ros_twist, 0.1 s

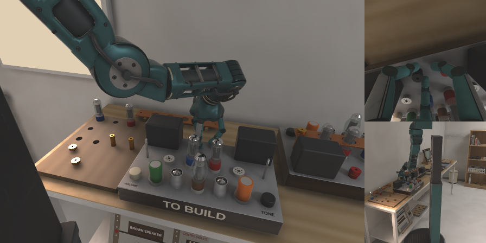R 279 -397 86, 0 0 -100, -94 -33 0, 29, tips 0 -23 152, 19 11 152, -20 12 152. Base. Camera -251 -203 497, 83 -19 -52, -21 -98 2

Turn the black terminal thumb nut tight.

twist: {linear: {x: 0.062, y: 0.077, z: 0.005}, angular: {x: 0.00, y: 0.00, z: 0.00}}
gripper: {position: 0.030}
thumb: {thumb_x: 0.000, thumb_y: -0.002, thumb_z: 0.014}
index: {index_x: 0.000, index_y: 0.000, index_z: 0.000}
middle: {middle_x: 0.000, middle_y: 0.000, middle_z: 0.000}
cmd_vel: {linear: {x: -0.001, y: 0.000}, angular: {z: -0.01}}
